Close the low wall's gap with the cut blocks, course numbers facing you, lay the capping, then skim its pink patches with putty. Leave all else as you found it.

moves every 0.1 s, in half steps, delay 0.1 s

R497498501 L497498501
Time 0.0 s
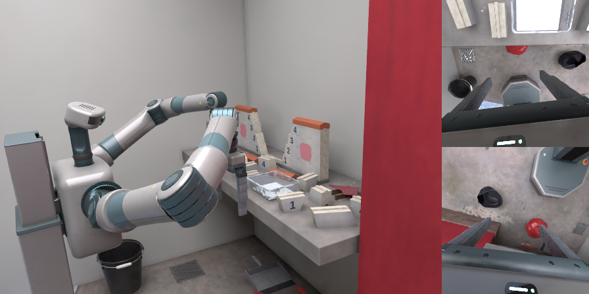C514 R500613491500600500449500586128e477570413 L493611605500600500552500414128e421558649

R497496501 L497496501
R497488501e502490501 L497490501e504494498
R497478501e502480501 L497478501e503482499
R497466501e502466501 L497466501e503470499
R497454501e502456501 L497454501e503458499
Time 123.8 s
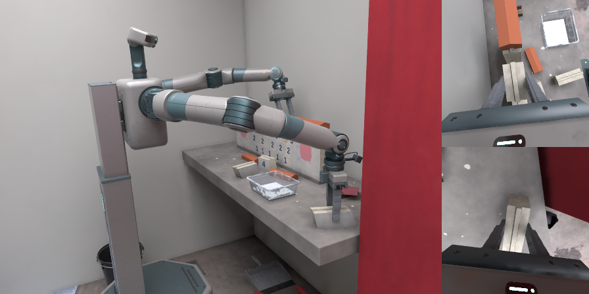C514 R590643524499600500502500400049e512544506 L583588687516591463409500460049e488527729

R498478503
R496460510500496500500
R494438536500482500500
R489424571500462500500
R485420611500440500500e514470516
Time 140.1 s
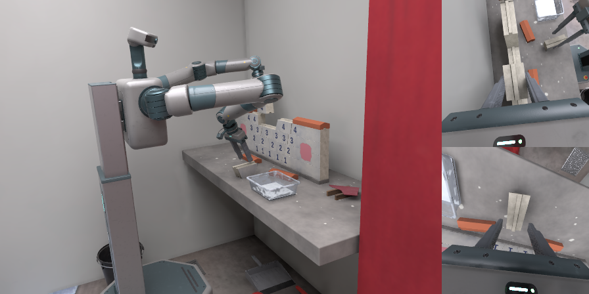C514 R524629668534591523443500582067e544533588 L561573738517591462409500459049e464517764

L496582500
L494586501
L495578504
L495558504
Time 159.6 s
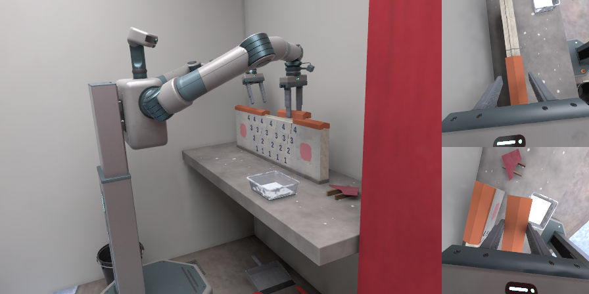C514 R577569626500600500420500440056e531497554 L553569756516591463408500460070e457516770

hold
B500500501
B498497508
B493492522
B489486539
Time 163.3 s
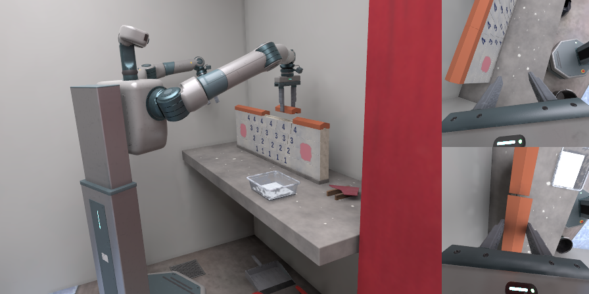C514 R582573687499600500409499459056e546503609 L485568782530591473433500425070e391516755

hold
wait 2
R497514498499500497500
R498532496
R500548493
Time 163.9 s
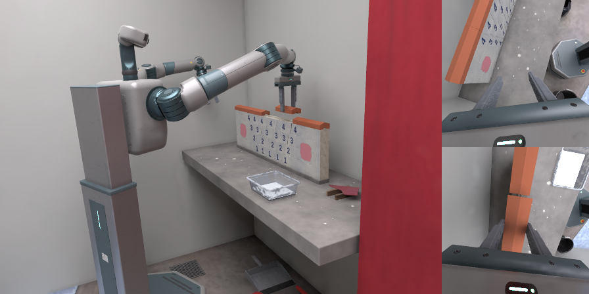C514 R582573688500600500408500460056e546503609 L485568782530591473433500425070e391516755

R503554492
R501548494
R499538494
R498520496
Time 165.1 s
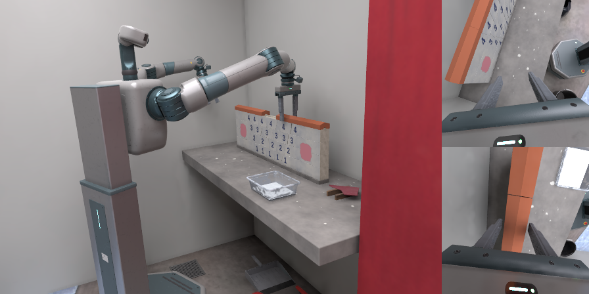C514 R583585687500600500408500460070e548508608 L485568782530591473433500425070e391516755

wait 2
R498494499
R498478499
R499458494498498499504
R506432480499494497500
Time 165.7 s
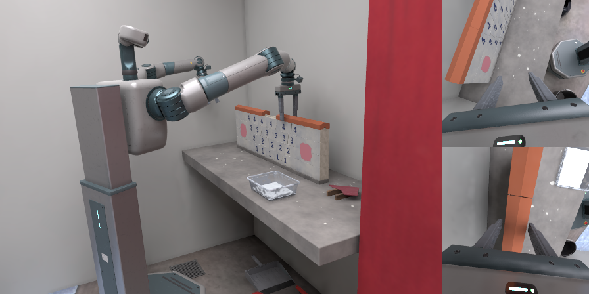C514 R583584687500600500408500460071e548507608 L485568782530591473433500425070e391516755

R518416457499486494500
R539426418498474492500e504466448
R559452383495462490500e513480416
R574476355494454487500e527506389
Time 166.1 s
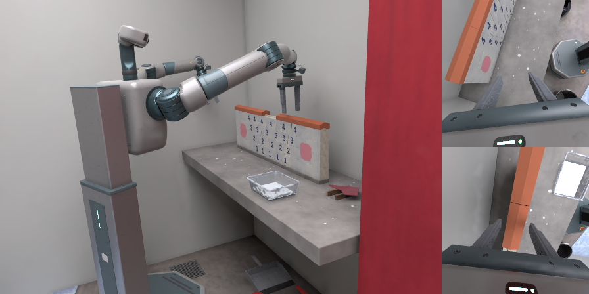C514 R586573680503600499412503452074e548502604 L484568782530591473433500425070e391516755

R583492342492450486500e529522374
R586498337492448486500e525528369
R584498336492446486500e517526371
R583498337492446486500e509526373
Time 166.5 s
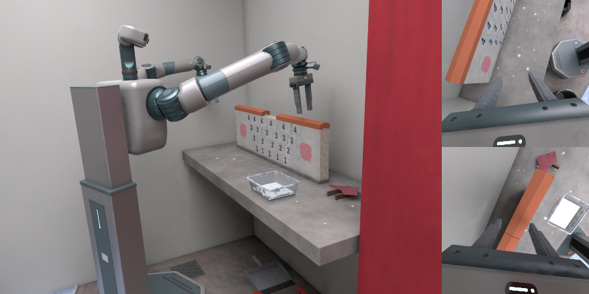C514 R599571657511599498428506431074e552503585 L485568782530591473433500425070e392516755

R583498337492446483500e503528374
R583500337492446483500e501538378
R583500337492446483500e498552379
R583500337491446485500
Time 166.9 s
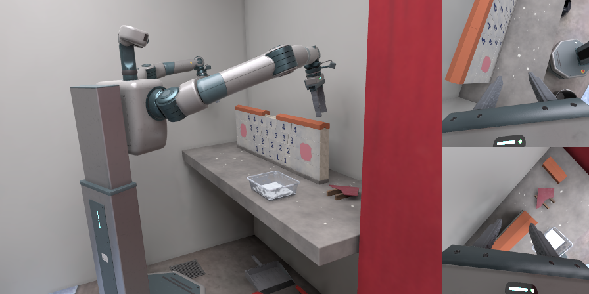C514 R613571632520598499451509413074e553507564 L485568782530591473433500425070e392516755

R582500339492446486500
R584500340493446484500
R584502340493446484500
R581510341492446483500
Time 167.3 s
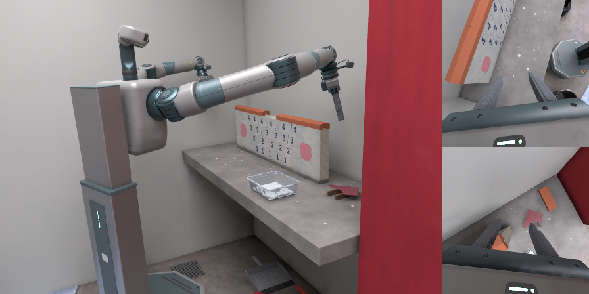C514 R626572608527596502479509403074e551516545 L485568781530591473433500425070e392516755

R580520342492448483500
R577540347492450483500
R575558354493452484500e483544444
R568584365492454486500
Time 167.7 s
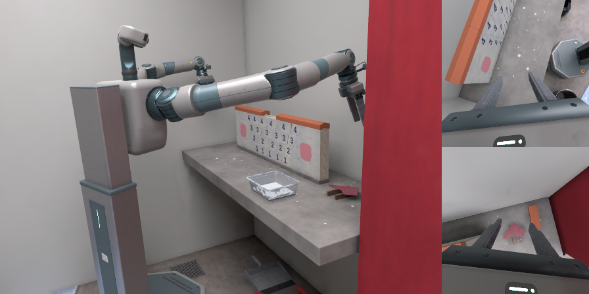C514 R639576585533594508506506400074e548524532 L485568781530591473433500425070e392516755

R561604380494458487500
R551628400493466489500
R541646419496472491500
R530658441498480492500
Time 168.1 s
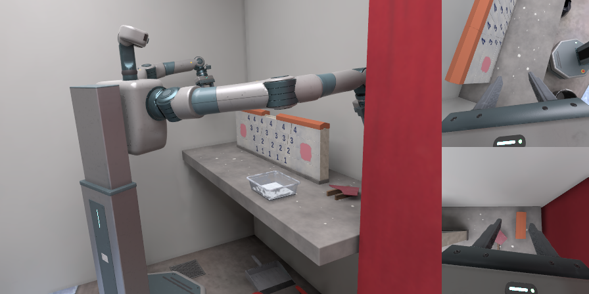C514 R649592567536592513528502404074e546531525 L485568781530591473433500425070e392516755

R519666458499486494500
R510668473
R504660486498496496500
R500634493
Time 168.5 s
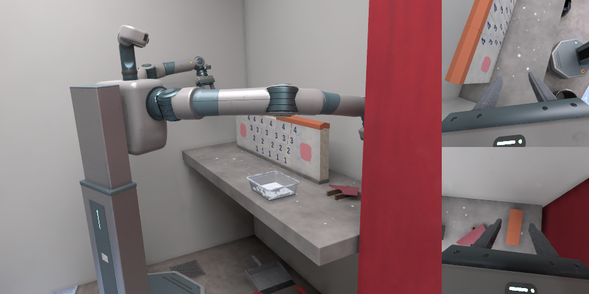C514 R653618561538592515535501406074e547538526 L485568781530591473433500425070e392516755

R498600496
R497558498
hold
hold
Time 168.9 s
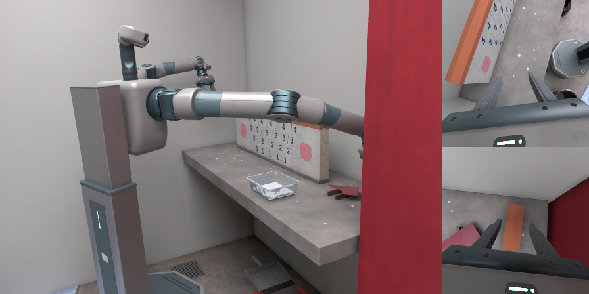C514 R653634560538591514536500407074e549543530 L485568782530591473433500425070e392516755

R494500501
hold
hold
R496510502502500501500
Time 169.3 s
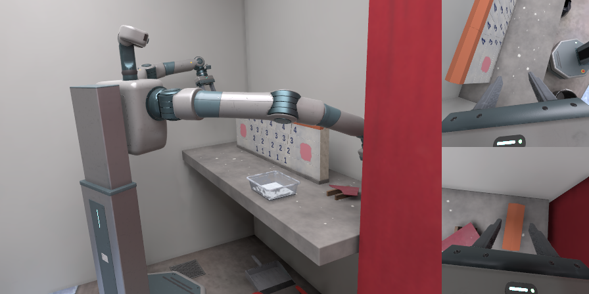C514 R653634560539591514536500407074e549544530 L485568782530591473433500425070e392516755

R498524503
R497550505
R498566503
R496568502
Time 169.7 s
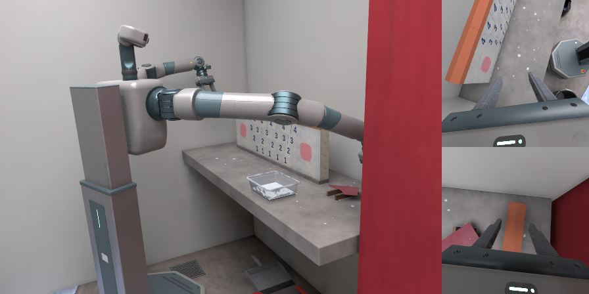C514 R653639560538591515536500407074e550545532 L485568782530591473433500425070e392516755

R497556501
R496534500
R495516497500500500460
R496502500500500500460
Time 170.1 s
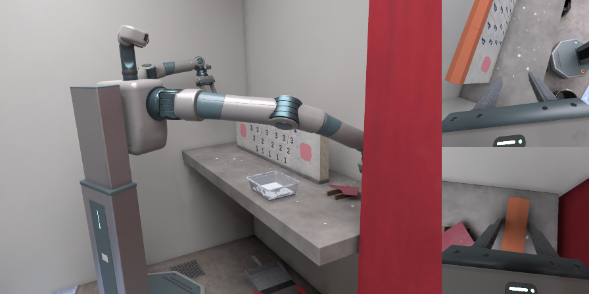C514 R653648560538591515536501407074e551550536 L485568782530591473433500425070e392516755

R496498500500500500460
R496496502500500500490
R496496502500500500490
R496496502500500500490
R497494501
R497478501
R497452501
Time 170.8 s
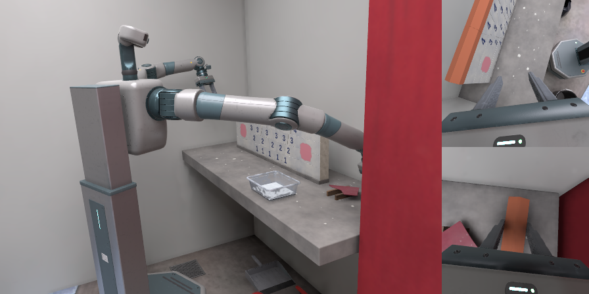C514 R653648560538591515535500407056e551550536 L485568781530591473433500425070e392516755

R497408501
R496366500
R493332500
R491316504
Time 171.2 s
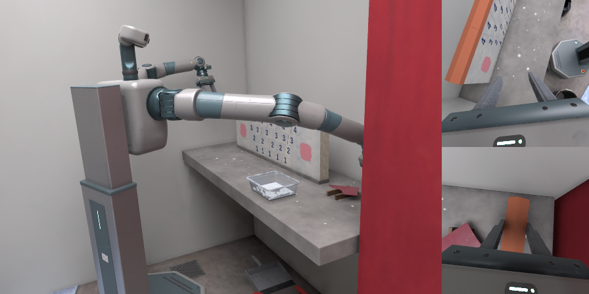C514 R653639561537592515536500407056e550546532 L485568782530591473433500425070e392516755

R487312513501496498500
R484312525501492498500
R475318543501488498500e491454487
R465324563500482500500e497458498
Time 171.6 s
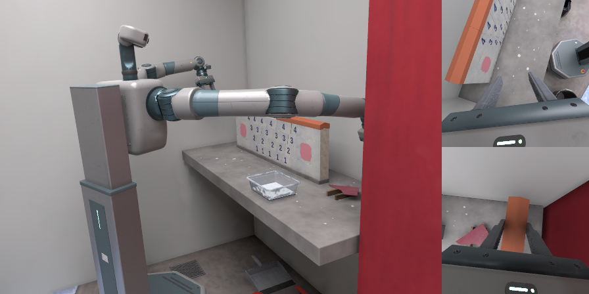C514 R652612562538591515537500407056e546539525 L485568782530591473433500425070e392516755

R453336586500476500500e500458507
R442346608500470500500e503462514
R433370626500464500500e508462524
R426390640500460500500e511462531
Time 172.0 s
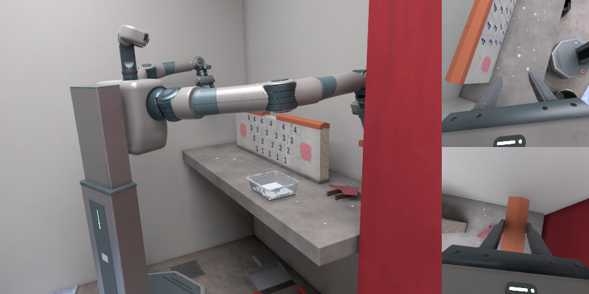C514 R647588573536591519547500411056e545533524 L485568782530591473433500425070e392516755

R418414654500456500500e516462538
R414432661500454500500e517464544
R409450667500452500500e519466549
R408462669500452500500e520470555
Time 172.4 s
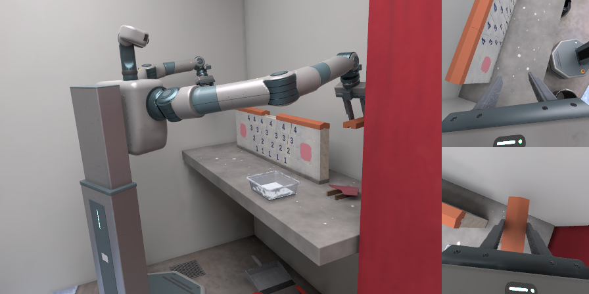C514 R636573595531591526564500423056e546528527 L485568782530591473433500425070e392516755

R407468671502450501500e522468563
R408472669502450501500e524466574
R408474669502450501500e523464580
R408474669501452498500
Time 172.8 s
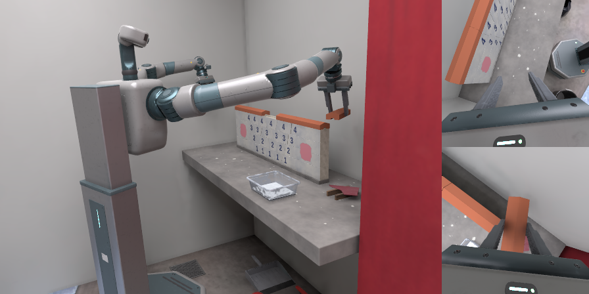C514 R623569620523591533581500442056e549523536 L485568782530591473433500425070e392516755

R408476669501452498500
R407474668501452498500
R407474668500452500500
R408474666502452501500e517470627
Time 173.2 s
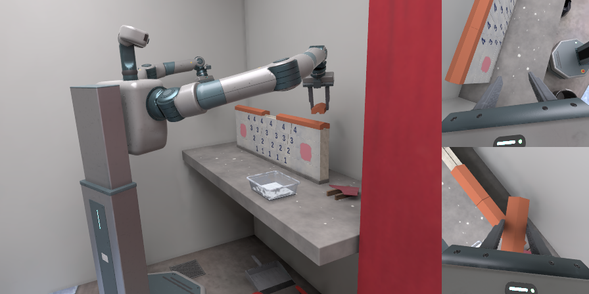C514 R609566646515591538593500465056e553518549 L485568782530591473433500425070e392516755

R408474666502452501500e512470632
R406476665503452499500e507472636
R406474665501452498500e500478646
R406474665501452498500e494480657
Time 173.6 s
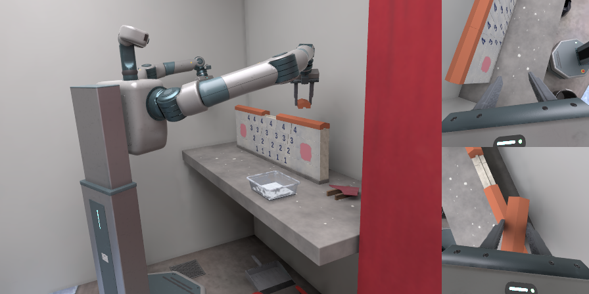C514 R596563671504591540599500489056e555513567 L485568782530591473433500425070e392516755

R407474664501452498500
R407476664500452500500
R408480662502452501500
R411490657502454501500
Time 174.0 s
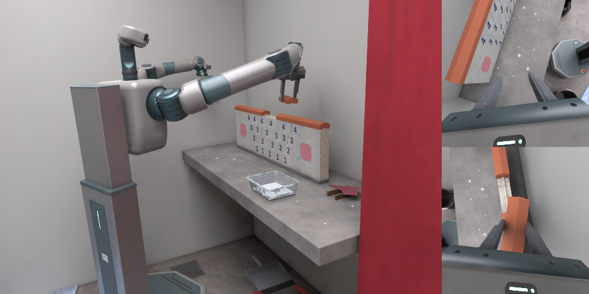C514 R582559696494591540599500515056e553510590 L485568782530591473433500425070e392516755

R424522632503462499500
R438554603501470498500
R462572561501482498500
R479568529
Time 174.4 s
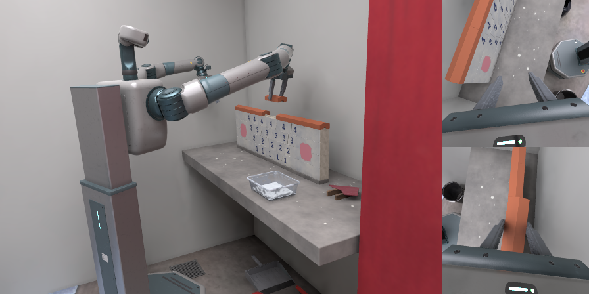C514 R570562718485591538593501536056e548512613 L485569782530591473433500425070e391516755

R492546509
R496524500
hold
hold
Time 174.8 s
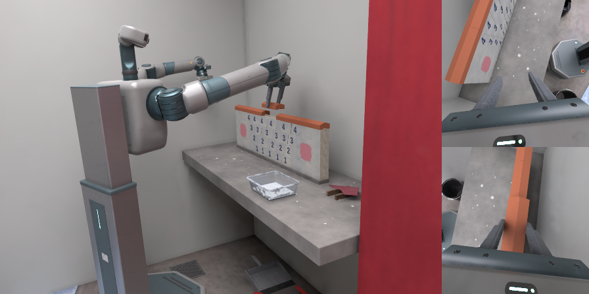C514 R568571722484591537592500540056e548517617 L485568782530591473433500425070e391516755

hold
hold
R498506496 L498498496500500500464
R498512496500498500500
